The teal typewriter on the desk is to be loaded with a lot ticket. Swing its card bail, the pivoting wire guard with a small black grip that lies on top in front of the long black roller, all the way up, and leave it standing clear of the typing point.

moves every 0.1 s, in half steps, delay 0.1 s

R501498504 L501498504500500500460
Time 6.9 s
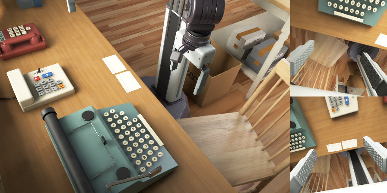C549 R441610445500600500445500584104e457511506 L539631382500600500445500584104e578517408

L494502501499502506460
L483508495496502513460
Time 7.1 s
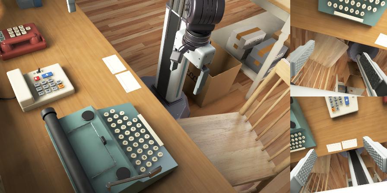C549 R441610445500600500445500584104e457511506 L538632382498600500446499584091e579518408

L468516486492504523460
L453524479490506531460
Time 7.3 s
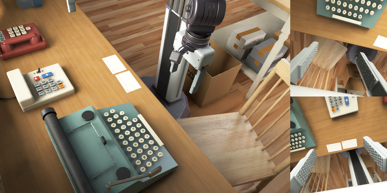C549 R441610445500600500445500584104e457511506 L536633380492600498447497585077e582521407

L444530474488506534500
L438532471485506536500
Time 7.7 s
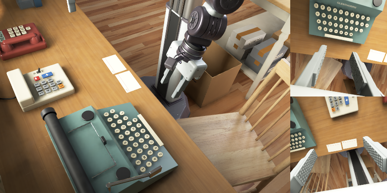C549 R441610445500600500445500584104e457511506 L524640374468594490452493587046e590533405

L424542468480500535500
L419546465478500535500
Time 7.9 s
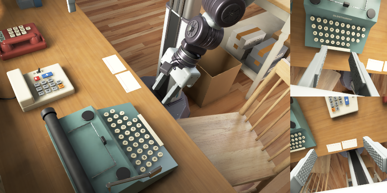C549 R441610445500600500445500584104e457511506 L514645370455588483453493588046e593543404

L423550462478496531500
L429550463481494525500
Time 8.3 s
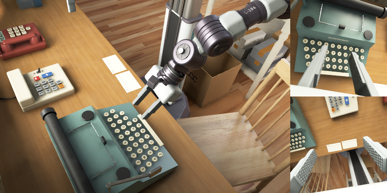C549 R441610444500600500445500584104e457511506 L501655363443577472451495587046e596579407

L420560471485492514500
L425558476488492508500
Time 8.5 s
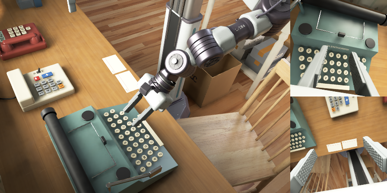C549 R441610445500600500445500584104e457511506 L491662359439572466448497586046e591592410

L438552481491492503500
R502498502 L455538488
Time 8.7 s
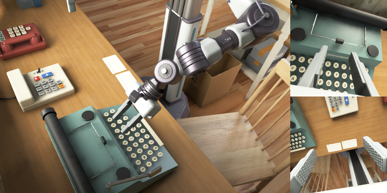C549 R441610445500600500445500584104e457511506 L486667357440571463447499585046e585601411

R504498503 L470526495496496499500
L486512500
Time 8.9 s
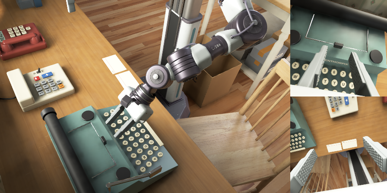C549 R441610445500600500445500584104e457511506 L483670356440571462446499584046e581605412

L498502502
hold
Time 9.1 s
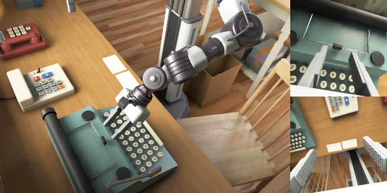C549 R441610445500600500445500584104e457511506 L482670356441571461445500584046e580606412

hold
hold
hold
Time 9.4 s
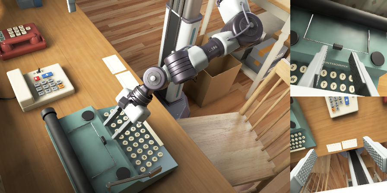C549 R441610445500600500445500584104e457511506 L482670356441571461445500584046e580605412

hold
L501494504
hold
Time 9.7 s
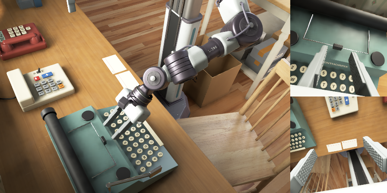C549 R441610445500600500445500584104e457511506 L482670356441571461445500584046e580605412

L503496505
hold
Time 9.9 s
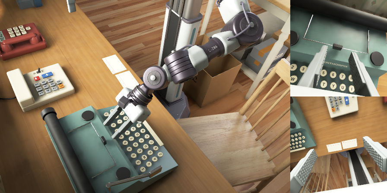C549 R441610445500600500445500584104e457511506 L483670357441571461445500584046e581605412

hold
L498498502
L489512494500502500500
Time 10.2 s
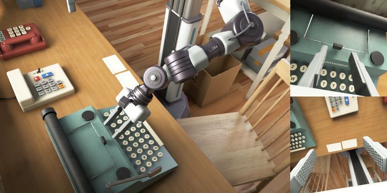C549 R441610445500600500445500584104e457511506 L483670356441571461445500584046e581605412

L478526486500502500496
L473534481
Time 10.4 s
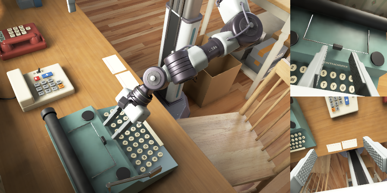C549 R441610445500600500445500584104e457511506 L481673355440571462446500584046e577607412

L471530481500500500490
L480522486
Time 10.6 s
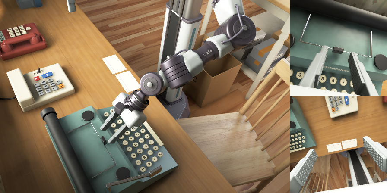C549 R441610445500600500445500584104e457511506 L478675353440571462446500584041e573610412

L489512494
L498504502
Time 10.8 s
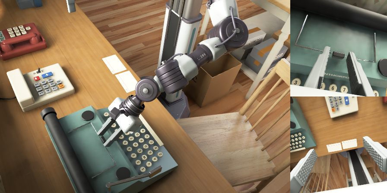C549 R441611444500600500445500584104e457511506 L476678352440571462446500584036e570611413

hold
hold
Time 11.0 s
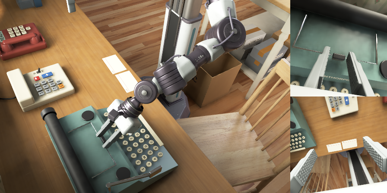C549 R441610445500600500445500584104e457511506 L476678352440571462446500584036e570611413

L502498502500500500464
L500498502
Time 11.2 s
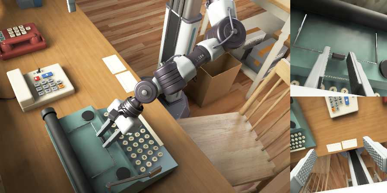C549 R441610445500600500445500584104e457511506 L476678352440571462446500584035e570611413

hold
hold
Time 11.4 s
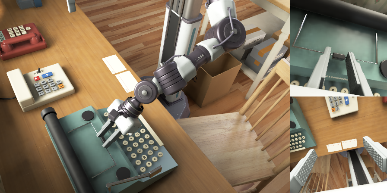C549 R441610445500600500445500584104e457511506 L476678351440571462446500584024e570611413

hold
hold
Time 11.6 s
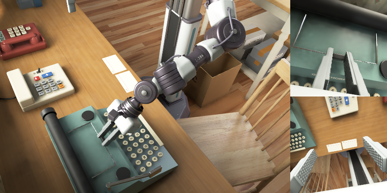C549 R441610445500600500445500584104e457511506 L476678351440571462446500584023e570611413

hold
hold
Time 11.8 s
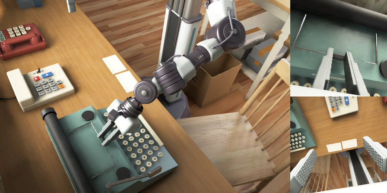C549 R441610445500600500445500584104e457511506 L476678351440571462446500584023e570611413

hold
hold
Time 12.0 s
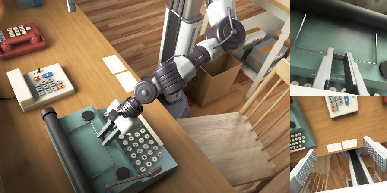C549 R441610445500600500445500584104e457511506 L476678351440571462446500584023e570611413

L500486502
L498476500
L492460497
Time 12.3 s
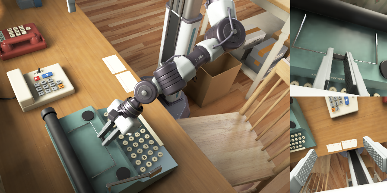C549 R441611444500600500445500584104e457511506 L476678351441572463446500584023e570611412

L485444491
L476432486
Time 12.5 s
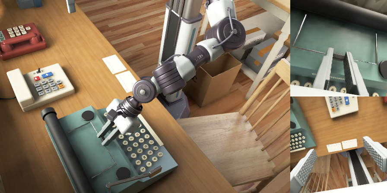C549 R441611444500600500445500584104e457511506 L475676351442573463446499584023e569609411

L469434480495500505500
L461442477
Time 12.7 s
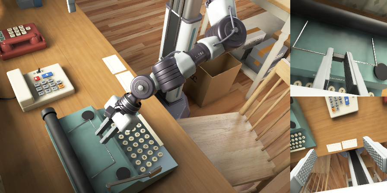C549 R441610445500600500445500584104e457511506 L474671350442573463446500584023e567607410

L456448472
L452456471
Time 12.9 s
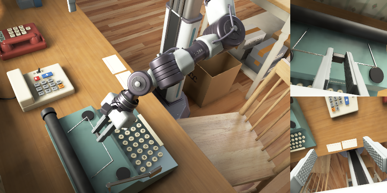C549 R441610445500600500445500584104e457511506 L471667348442573463446500584024e564606408

L453466469
L454476472
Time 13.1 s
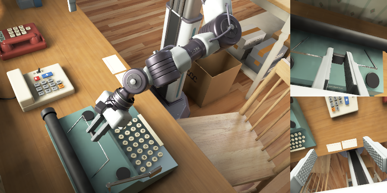C549 R441610445500600500445500584104e457512506 L466662345442572463446500584024e559605407

L458484474
L467490480
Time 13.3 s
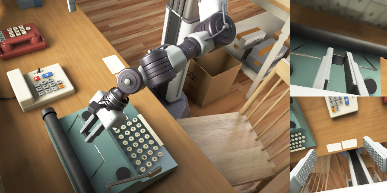C549 R441610445500600500445500584104e457512506 L464661344442572463446500584024e555604406

L474494485
L481498491
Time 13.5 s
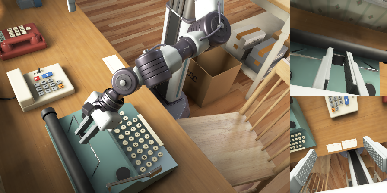C549 R441610445500600500445500584104e457512505 L462660342442572463446500584023e553604406

hold
hold
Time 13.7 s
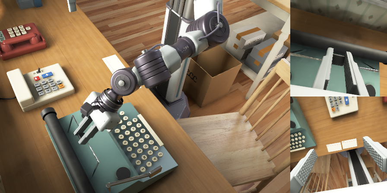C549 R442610445500600500445500584104e457512505 L462660342442572463446500584023e552604406

R496502499
hold
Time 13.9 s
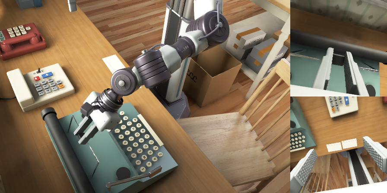C549 R442610445500600500445500584104e457512505 L462660342442572463446500584023e552604406

L487496494497500504527
L492496497
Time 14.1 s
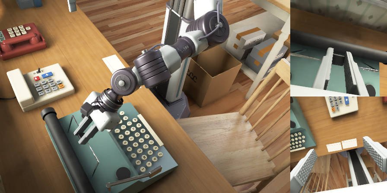C549 R442610445500600500445500584104e457512505 L461660342442572463446500584024e552604406

L498496502
L508494512
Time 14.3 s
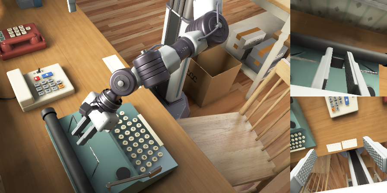C549 R441611444500600500446500584104e457512505 L460661341441572463446500584033e553604406

R506494509 L516478513498500502522
R508494510 L523466516e525488494
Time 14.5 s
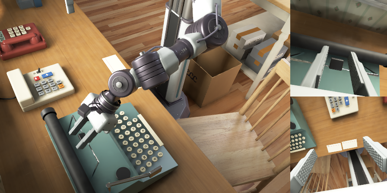C549 R440611444500600501446500584104e457511506 L460660342441571462446500584051e555604406

L536456525500500502517e542480491
L547444533500500500500
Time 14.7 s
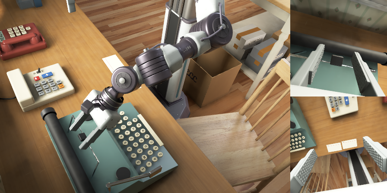C549 R441610445500600500445500584104e457511506 L463656343441571462446500584061e560602405

R496500501 L554436538500500500516
L559438543
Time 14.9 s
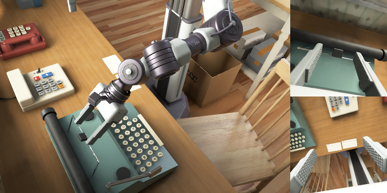C549 R441610445500600500445500584104e457511506 L470649347441571461446500584080e567599405

R499498504 L558448541500502500500
L547462535
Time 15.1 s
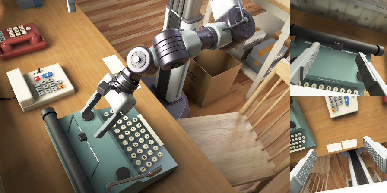C549 R441611444500600500445500584104e457511506 L474645350441571461446500584080e575595405

L530476524
L514488513
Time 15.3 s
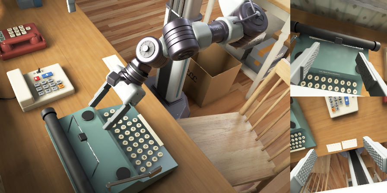C549 R441610445500600500445500584104e457511506 L478642353440570462446500584080e579593405

hold
hold
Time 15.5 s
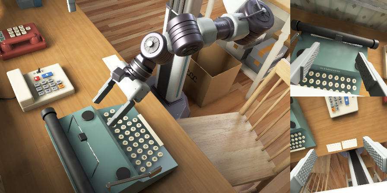C549 R441610445500600500445500584104e457511506 L480641354440571462446500584080e580592405

hold
hold
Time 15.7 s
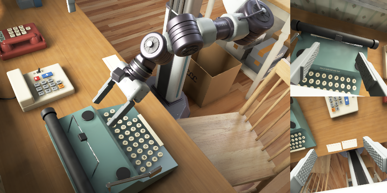C549 R441610444500600500445500584104e457511506 L479641354440571462446500584080e580592405

hold
hold
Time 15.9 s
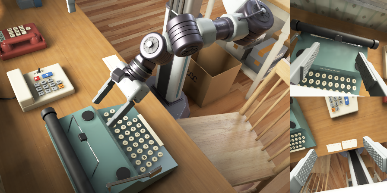C549 R441610445500600500445500584104e457511506 L479641354440571462446500584080e580592405

hold
hold
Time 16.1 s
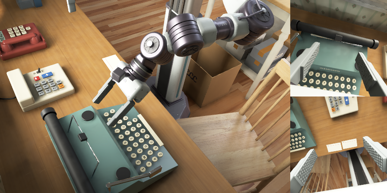C549 R441610445500600500445500584104e457511506 L479641354440571462446500584080e580592405

hold
hold
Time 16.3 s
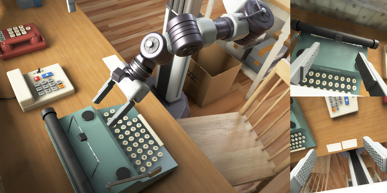C549 R441610445500600500445500584104e457511506 L479641354440571462446500584080e580592405

hold
hold
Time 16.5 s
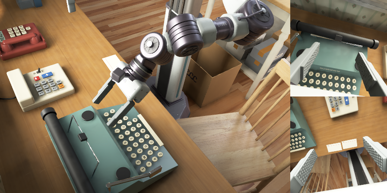C549 R441610445500600500445500584104e457511506 L479641354440571462446500584080e580592405

hold
hold
